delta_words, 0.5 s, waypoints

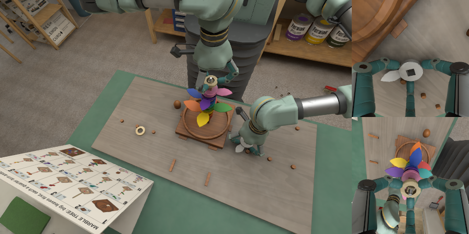R 62 415 327, 3 100 -4, 59 2 80, 36, tips 0 -26 132, 22 13 132, -23 13 131. L 211 667 224, 0 100 -1, 57 0 82, 50, tips 0 33 136, 28 -16 134, -29 -17 134. Base. Camera 684, -9 88 46, 100 10 0

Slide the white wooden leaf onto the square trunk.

R down 25 close 1t500499500i501500500m499500500 L down 3 away 1 tipaway 0 close 19t500495499i491506496m509506496 B500500500
